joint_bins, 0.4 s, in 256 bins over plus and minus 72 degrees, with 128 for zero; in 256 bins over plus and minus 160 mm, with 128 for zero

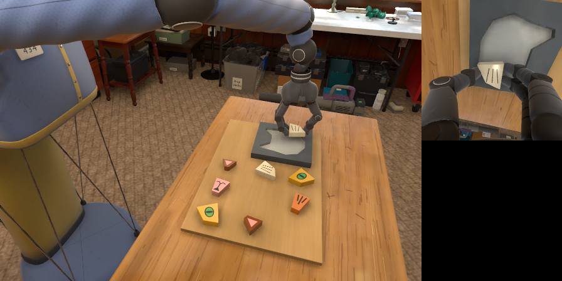R joints 101 -9 -113 63 -70 15 -21, 864 250 835, 9 0 -100, -99 -9 -9, 41, tips 0 -33 176, 15 31 178, -15 31 178. Torso joints 608. Base. Camera 832 -646 1393, -24 78 -58, 96 29 0

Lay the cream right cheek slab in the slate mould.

128 128 128 128 129 128 128 44 128 128 128 128 128 128 128 128 128 128 128 128 128
